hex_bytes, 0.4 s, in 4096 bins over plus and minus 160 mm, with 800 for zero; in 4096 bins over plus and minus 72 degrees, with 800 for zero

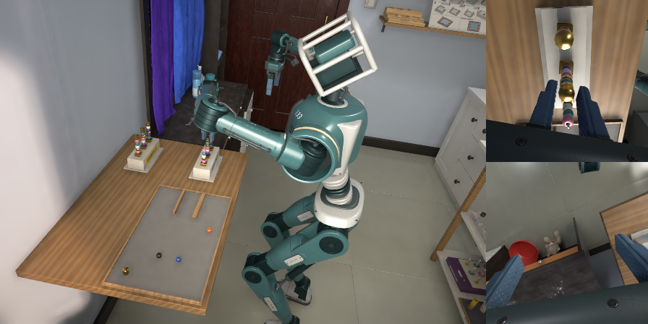R 187 583 1435, 0 100 0, -34 0 -94, 110. L -70 731 1214, 1 100 -1, 91 -1 -41, 25. Base. Camera 883, 6 57 82, 100 -10 0

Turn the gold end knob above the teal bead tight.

80080080080080080000080080180080B8036BAC6A800800800
